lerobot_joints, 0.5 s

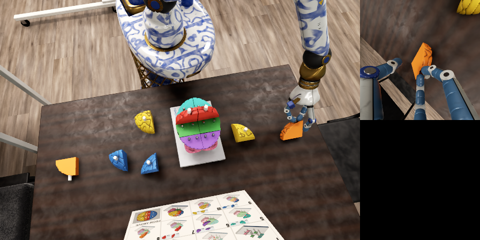R joints -51 56 -9 90 -44 26 -79, 543 325 823, 47 -12 -87, -84 23 -49, 34, tips 0 -50 146, 10 6 146, -10 7 145. Torso joints 573. Base. Camera 635 -189 1566, -36 14 -92, 43 90 -3
{"j1.pos": -50.9, "j2.pos": 56.4, "j3.pos": -9.4, "j4.pos": 90.2, "j5.pos": -44.0, "j6.pos": 25.7, "j7.pos": -79.1, "grip.pos": 24, "thumb_x.pos": 0.0, "thumb_y.pos": -50.1, "thumb_z.pos": 146.2, "index_x.pos": 10.3, "index_y.pos": 6.1, "index_z.pos": 146.0, "middle_x.pos": -10.3, "middle_y.pos": 6.9, "middle_z.pos": 145.4, "t1.pos": 572.8, "forward.pos": 0.0, "left.pos": 0.0, "turn_left.pos": 0.0}

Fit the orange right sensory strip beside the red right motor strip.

{"j1.pos": -22.9, "j2.pos": 64.5, "j3.pos": 18.1, "j4.pos": 64.0, "j5.pos": -27.4, "j6.pos": 50.9, "j7.pos": -116.9, "grip.pos": 25, "thumb_x.pos": 0.0, "thumb_y.pos": -50.3, "thumb_z.pos": 146.2, "index_x.pos": 11.9, "index_y.pos": 6.8, "index_z.pos": 146.2, "middle_x.pos": -11.9, "middle_y.pos": 6.7, "middle_z.pos": 146.4, "t1.pos": 572.8, "forward.pos": 0.0, "left.pos": -0.1, "turn_left.pos": 0.0}
